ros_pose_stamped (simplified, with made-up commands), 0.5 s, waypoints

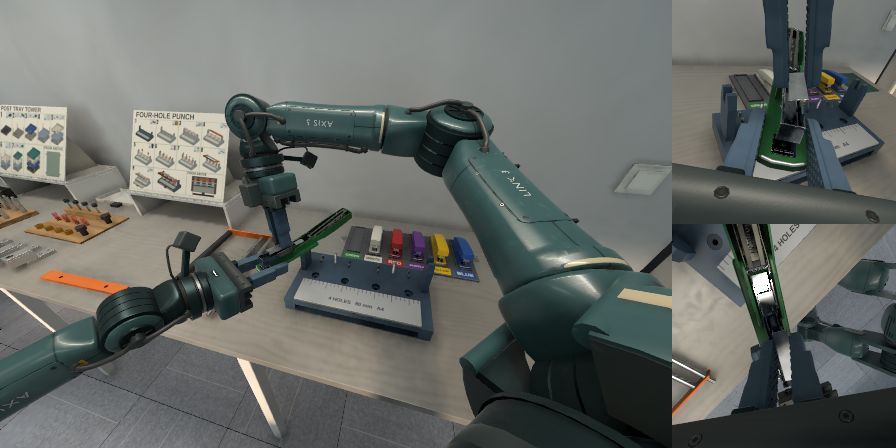R 448 -121 1088, -27 -1 -96, -93 -27 26, 12. L 441 -98 1044, 26 -95 -19, -96 -26 1, 34. Base. Camera 107 -44 1345, 72 -41 -55, -49 -87 0
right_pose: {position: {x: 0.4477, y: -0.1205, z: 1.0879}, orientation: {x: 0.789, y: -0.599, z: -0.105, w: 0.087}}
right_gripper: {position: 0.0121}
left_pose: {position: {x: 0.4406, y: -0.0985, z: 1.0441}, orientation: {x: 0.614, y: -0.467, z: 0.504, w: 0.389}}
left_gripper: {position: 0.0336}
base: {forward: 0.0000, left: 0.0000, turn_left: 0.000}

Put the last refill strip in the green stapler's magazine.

right_pose: {position: {x: 0.4492, y: -0.1243, z: 1.0828}, orientation: {x: 0.789, y: -0.599, z: -0.105, w: 0.087}}
right_gripper: {position: 0.0074}
left_pose: {position: {x: 0.4404, y: -0.0983, z: 1.0447}, orientation: {x: 0.613, y: -0.466, z: 0.505, w: 0.390}}
left_gripper: {position: 0.0196}
base: {forward: -0.0001, left: 0.0000, turn_left: 0.000}
